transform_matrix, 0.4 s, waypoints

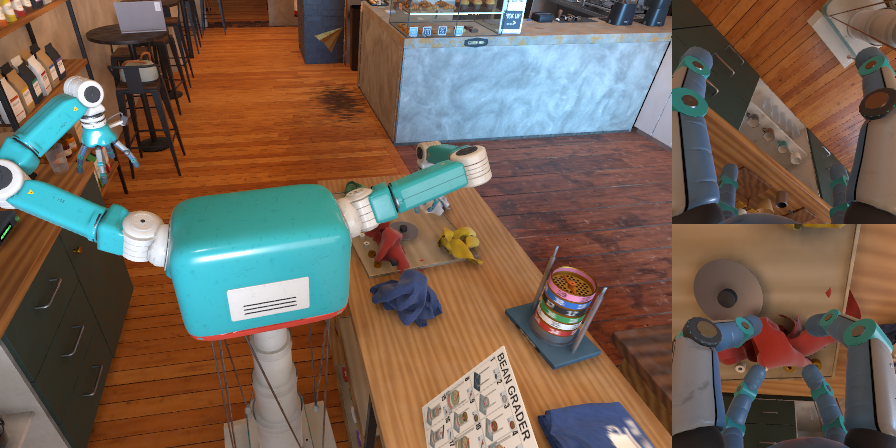R 307 -596 196, 0 0 -100, -69 72 0, 50, tips 0 -32 123, 32 0 123, 0 31 123, -32 0 123. L 333 374 462, 0 0 -100, 0 -100 0, 126, tips 0 73 123, 73 0 123, 0 -73 123, -73 0 123. Base. Camera -886 56 1073, 78 -22 -59, -26 -97 2
right matrix: -0.720 -0.694 -0.002 0.307 -0.694 0.720 0.002 -0.596 0.000 0.003 -1.000 0.196; gripper: 0.050; thumb: 0.000 -0.032 0.123; index: 0.032 0.000 0.123; middle: 0.000 0.031 0.123; ring: -0.032 0.000 0.123
left matrix: 1.000 0.001 0.001 0.333 0.001 -1.000 -0.002 0.374 0.001 0.002 -1.000 0.462; gripper: 0.126; thumb: 0.000 0.073 0.123; index: 0.073 0.000 0.123; middle: 0.000 -0.073 0.123; ring: -0.073 0.000 0.123
base: 0.000 0.000 0.000

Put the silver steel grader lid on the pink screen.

right matrix: -0.720 -0.694 -0.002 0.402 -0.694 0.720 0.002 -0.579 0.000 0.003 -1.000 0.084; ring: -0.031 0.000 0.123
